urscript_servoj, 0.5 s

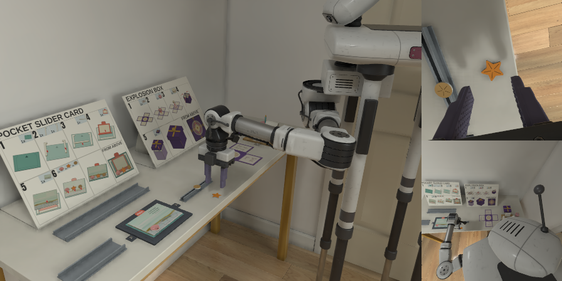R joints -99 92 85 123 86 93 87, 560 247 857, 1 1 -100, -93 35 -1, 46. Torso joints 560. Base. Camera 356 1326 1451, 19 -91 -38, -98 -21 1
servoj([-1.7343, 1.6031, 1.4755, 2.1510, 1.5011, 1.6275, 1.5133])
rq_move(148)
set_torso([0.560])
set_base([0.000, 0.000, 0.0000])

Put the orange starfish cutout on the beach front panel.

servoj([-1.7420, 1.5842, 1.5071, 2.1998, 1.5248, 1.6097, 1.4734])
set_base([0.000, 0.000, 0.0001])
